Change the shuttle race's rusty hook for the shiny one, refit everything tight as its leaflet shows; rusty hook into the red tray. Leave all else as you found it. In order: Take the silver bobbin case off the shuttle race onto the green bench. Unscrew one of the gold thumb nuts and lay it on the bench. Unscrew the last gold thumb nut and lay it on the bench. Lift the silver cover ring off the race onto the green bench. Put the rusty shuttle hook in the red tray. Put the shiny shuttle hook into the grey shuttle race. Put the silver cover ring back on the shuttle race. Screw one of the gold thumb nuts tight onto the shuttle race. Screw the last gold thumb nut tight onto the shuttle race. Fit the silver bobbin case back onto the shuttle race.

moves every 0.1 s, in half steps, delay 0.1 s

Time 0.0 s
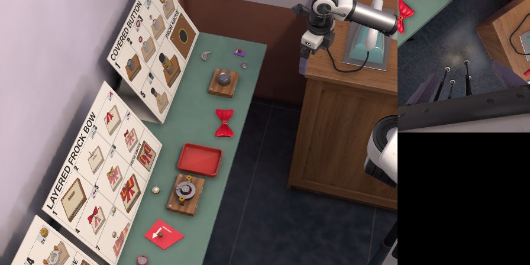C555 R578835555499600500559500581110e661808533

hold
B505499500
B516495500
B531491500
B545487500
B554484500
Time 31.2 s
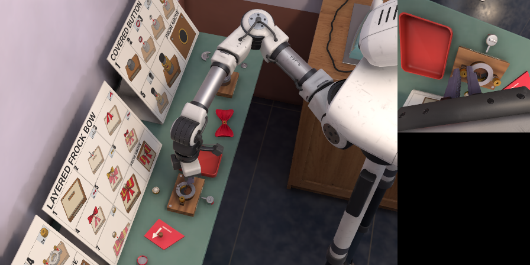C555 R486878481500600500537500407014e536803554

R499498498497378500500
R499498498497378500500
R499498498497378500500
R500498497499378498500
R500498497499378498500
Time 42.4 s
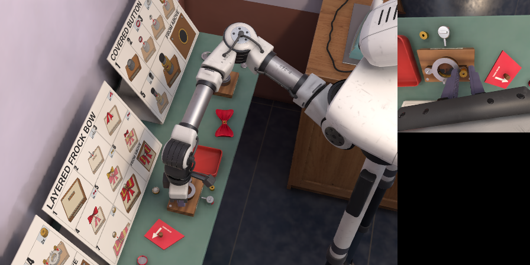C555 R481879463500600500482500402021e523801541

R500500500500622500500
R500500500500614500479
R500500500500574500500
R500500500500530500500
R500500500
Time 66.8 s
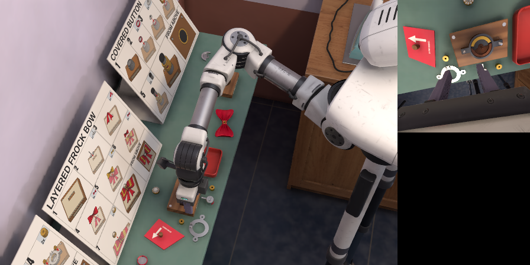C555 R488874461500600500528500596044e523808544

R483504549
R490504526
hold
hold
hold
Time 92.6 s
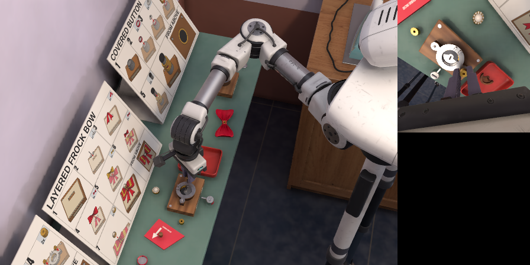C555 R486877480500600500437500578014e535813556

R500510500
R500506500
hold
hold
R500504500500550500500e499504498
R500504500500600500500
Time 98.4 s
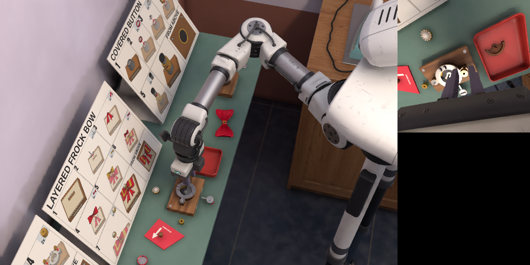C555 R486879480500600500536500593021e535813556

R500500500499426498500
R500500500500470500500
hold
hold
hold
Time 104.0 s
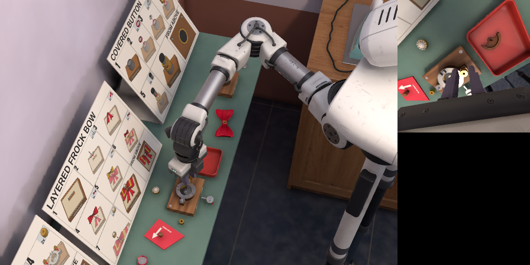C555 R486879480500600500556500583021e535812556

R500500500500386500479e498518501
R500500500500426500500
R500502500499470498500
hold
R500500500500500500500
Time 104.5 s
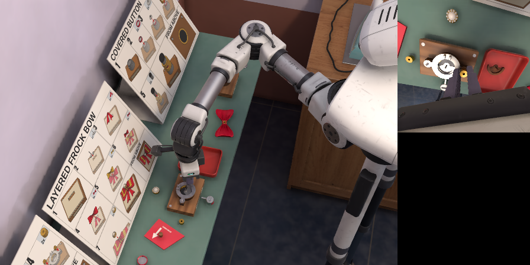C555 R486879480500600500482500598014e535815556

hold
R500500500500508500500
R499500498500550500500
R499500498500594500500
R500500500501618502500
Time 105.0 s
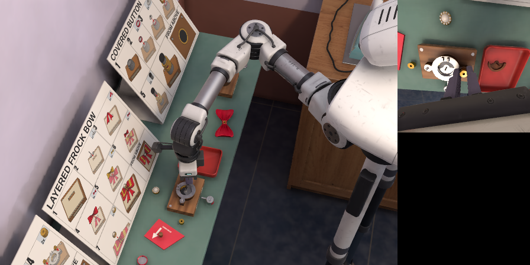C555 R486879480500600500505500600014e535815556

R500500500501624502500
R500500500501624502500
R499500498500624500500
R499500498500624500500
R499500498500624500500
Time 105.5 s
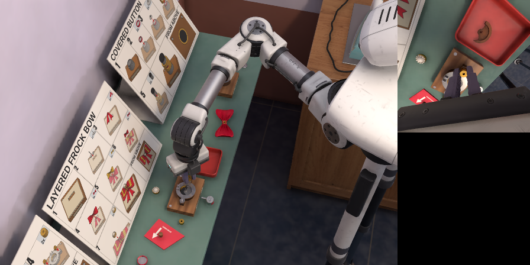C555 R486879480500600500591500541014e535811556

R500500500502624499500
R500500500502624499500
R500500500503624500500
R500500497501624502500e500490497
R500500497501622502500
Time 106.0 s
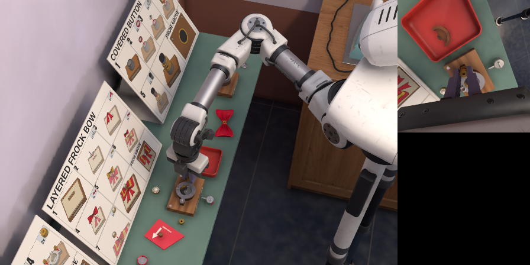C555 R486879480500600500577500436014e535808555

R499500498500622500500
R500500500500624500500
R500500500501624502500
R500500500501624502500e499486496
R502500499503624500500
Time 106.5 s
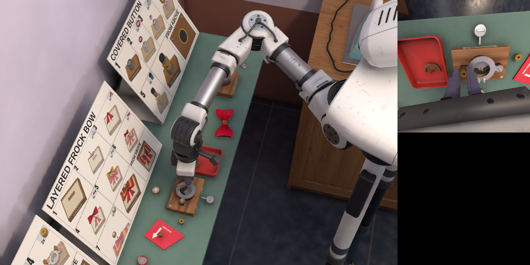C555 R486879480500600500478500403014e536804555

R502500499502624499500
R502500499500624500500
R502500499500624500500
R502500499502616499515
R502500499502574499507
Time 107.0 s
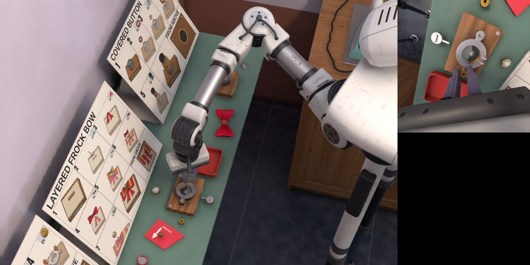C555 R486879480500600500403500476014e536799553

R502500499500528500500
R500500500500504500500
hold
hold
hold
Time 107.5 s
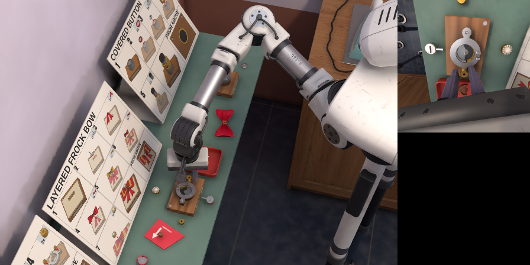C555 R486879480500600500400500498021e536797552

hold
R500500500500452500500
R500502500500402500500
R500502500499378498500
R500500500499376498500
R498500501498376501500
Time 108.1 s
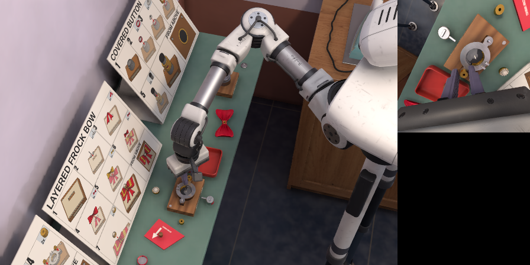C555 R486879480500600500422500437021e535800553

R500500500498376501500e501526507
R500500500500376500500
R500500500500376500500
R500500500500376500500
R500500500499376498500
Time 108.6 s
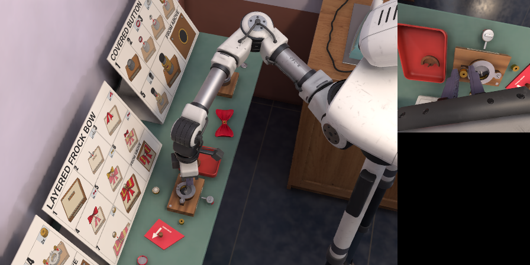C555 R486879480500600500522500402021e535805555

R500500500499378498500
R500500500499378498500
R500500500500376500500
R500500500500376500500
R500500500499376498500
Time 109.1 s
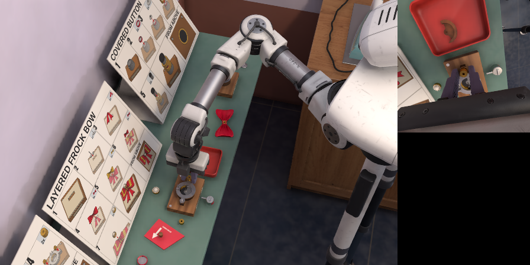C555 R486879480500600500597500476021e535809556

R500500500499376498500
R500500500497376500500
R500500500498376501500
R500500500500376500500
R500500500500376500500
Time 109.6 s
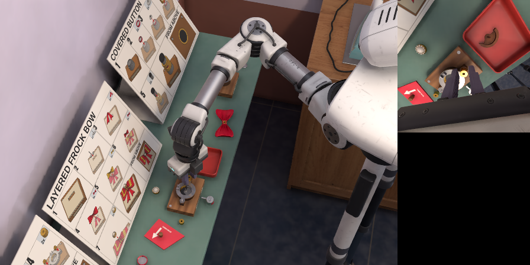C555 R486879480500600500565500576021e535812556

R500500500499378498500
R500500500500386500479
R500500500500426500500
R500500500500470500500
hold
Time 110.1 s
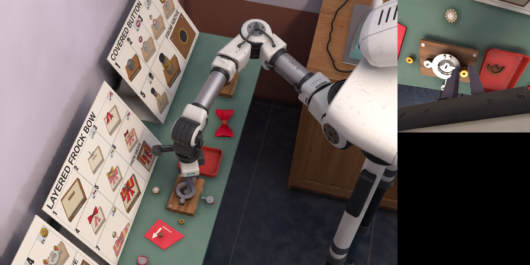C555 R486879480500600500483500598021e535814556

hold
hold
R500500500500508500500
R500500500500546500500e497502497
R499500498500590500500
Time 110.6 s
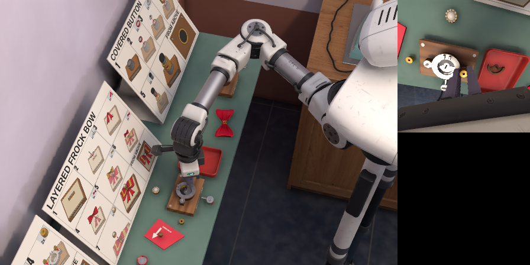C555 R486879480500600500487500599014e535814556

R499500498500612500500
R500502500502616499500
R500502500503616500500
R500502500503618500500e499494498
R500502500501618502500
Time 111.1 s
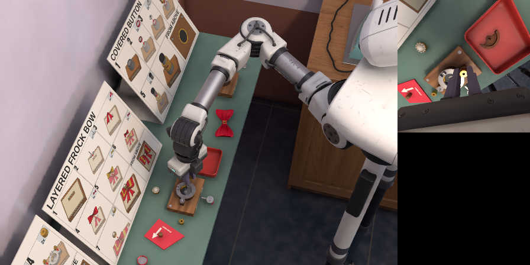C555 R486879480500600500576500565014e535812556

R500502500500618500500
R500502500500616500500
R500502500500616500500
R500502500501618502500
R500502500501618502500
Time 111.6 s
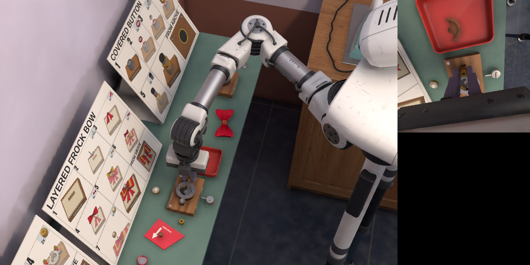C555 R486879480500600500594500466014e535809556

R500502500502618499500e499492498
R500502500500618500500
R500502500500616500500
R500502500503616500500
R502502499502618499500
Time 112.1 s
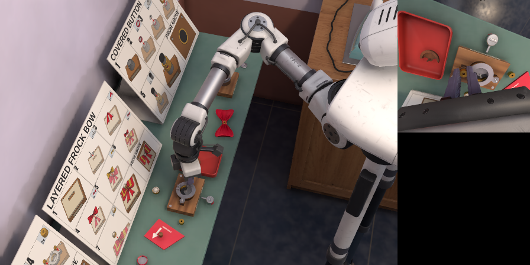C555 R486879480500600500517500401014e536806555

R502502499500618500500
R502502499500618500500
R502502499502616499500e499488496
R502502499502616499500
R500502500502614499500
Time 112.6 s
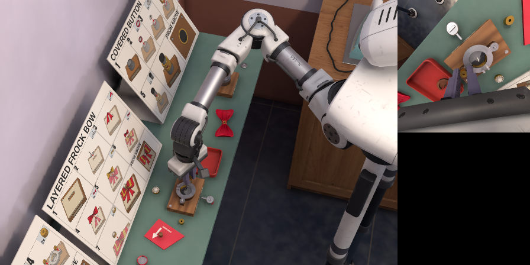C555 R486879480500600500423500436014e536802554

R500502500501600502500
R500502500501578502500
R500502500500546500500
hold
hold
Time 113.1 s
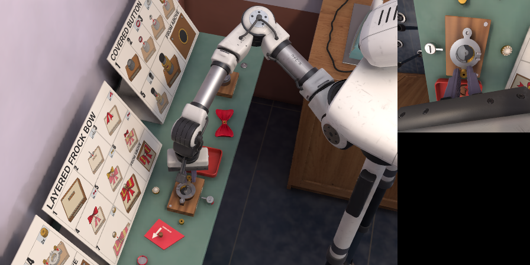C555 R486879480500600500400500498014e536798553

hold
R501502502502500499514
R501502502502500499510
hold
hold
hold
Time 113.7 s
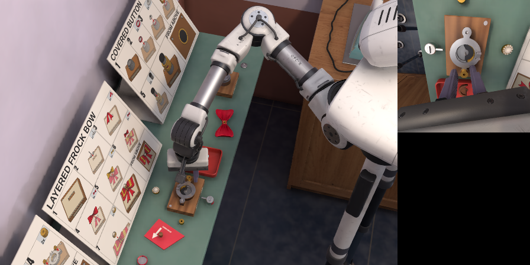C555 R486879480500600500400500498025e535798553

hold
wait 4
R500494500
R500490500
R500482500
R497476497500492500500
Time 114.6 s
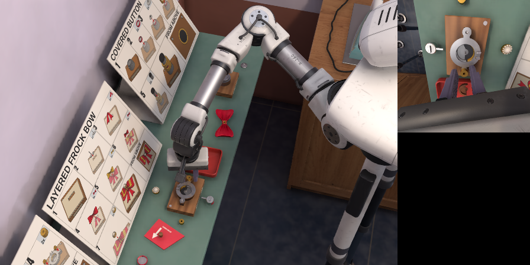C555 R486878480500600500400500498024e536797553

R495466484500450500500
R494460464499406498500e480510488
R488468438499380498500
R485484420499376498500
R481502410498376501500
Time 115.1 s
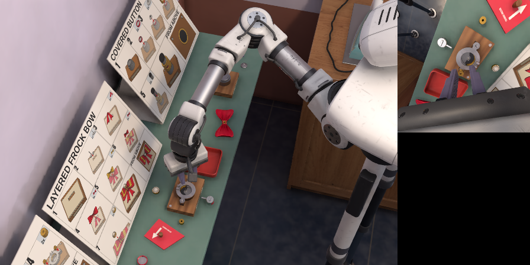C555 R485870473500600500416500446024e532798549

R481516410498376501500
R486534422500374500500
R488548438500374500500
R493548462497376500500
R496540483497384500500
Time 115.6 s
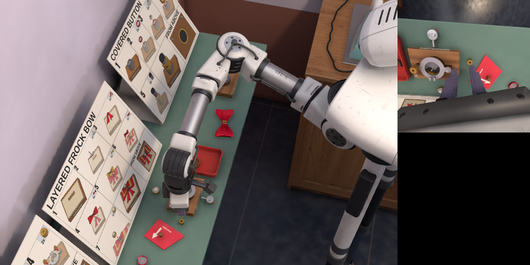C555 R481876452500600501513501401024e517806534

R499522496498426501500
R502508499500470500500
R500502500
hold
R500504500
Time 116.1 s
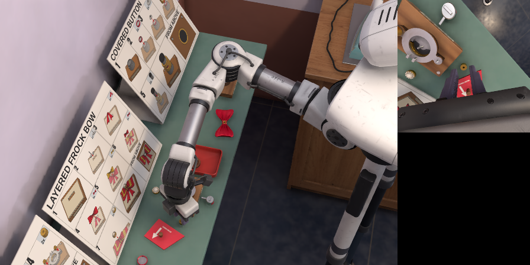C555 R481881450500600500564500423024e515811533

R500520500
R500538500
R500536500
R500520500
R500508500
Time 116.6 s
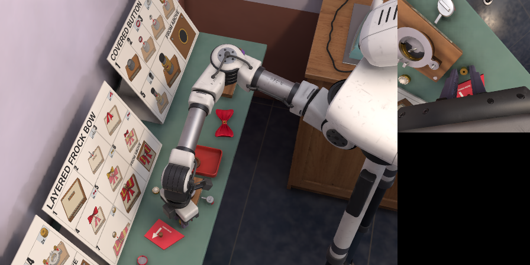C555 R481887450500600500563500423024e515814532

hold
hold
R500498500500500500476
hold
R500500500
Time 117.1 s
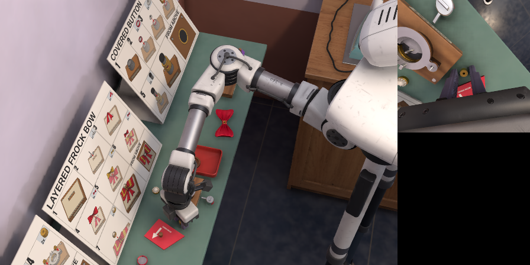C555 R481888450500600500563500423024e514815532

hold
hold
hold
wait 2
R500486500
R500472500500492500500
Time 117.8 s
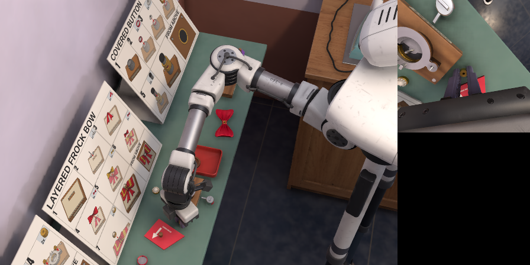C555 R481888450500600500563500423014e514815532

R500470500500456500500
R501478502500414500500
R501480504500392500500
R501478507499388498500
R499478511499388498500e507504512
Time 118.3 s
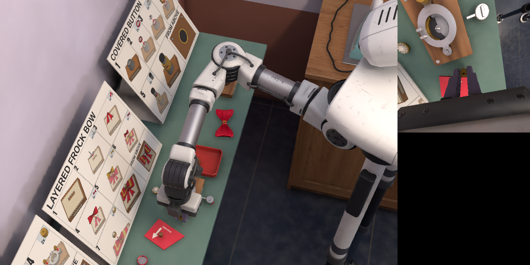C555 R481881450500600500596500473014e515812533

R500478516499388498500e508506514
R502482519500388500500
R502484519500388500500
R502486522499388498500
R502490524499388498500
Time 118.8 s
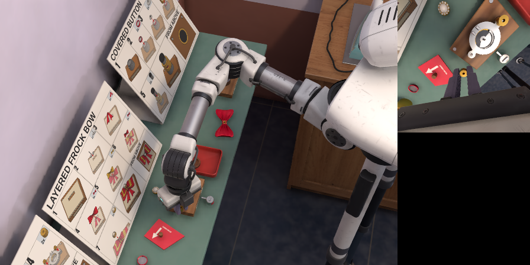C555 R481876455500600500575500567014e518812537

R501492527500388500500
R501496527500386500500
R502498524502386499500
R501502520502388499500
R501502514500388500500
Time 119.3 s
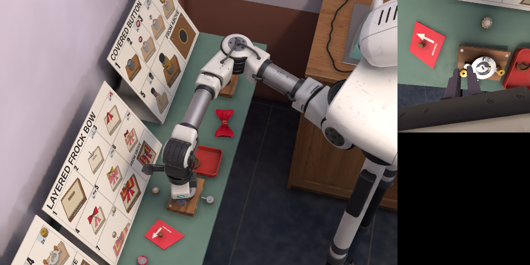C555 R481875461500600500483500599014e521814542

R500504510499394498500
R499502506499432498500
R498502501500474500500
hold
hold
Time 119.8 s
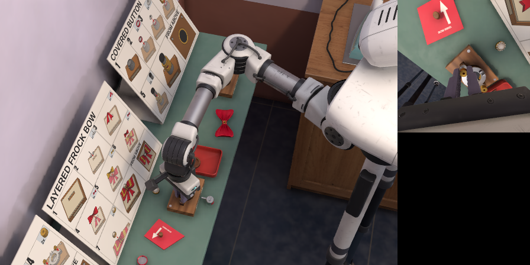C555 R481876463500600500430500572014e522816544

R500500500500500500500
R502502499
R502506499
R500510500
R500512500
R500512500
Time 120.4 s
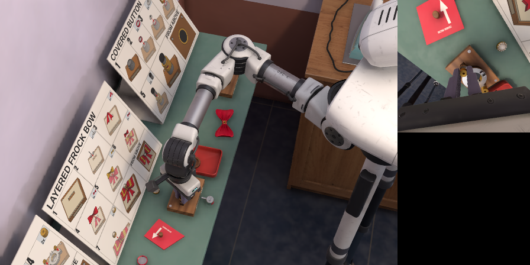C555 R481877463500600500430500572014e522816544

R502510499
R500506500
hold
hold
R500504500500548500500
R500504500500598500500e500502500
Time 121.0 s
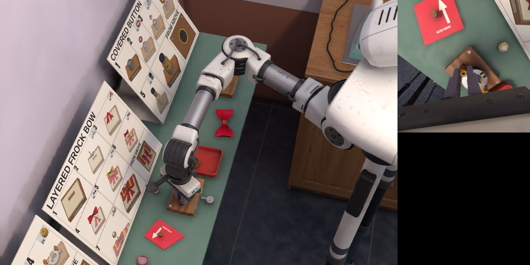C555 R481879463500600500430500572014e522817544

R500504500500624500500
R500504500501626502500
R500504500501626502500
R500504500501626502500e500498500
R500504500500626500500
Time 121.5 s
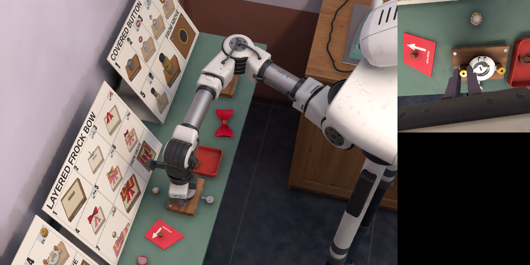C555 R481879463500600500522500598014e522816544

R500504500500626500500
R500502500500628500500
R501502502500628500500
R501502502501626502500
R501502502503624500500e500496500
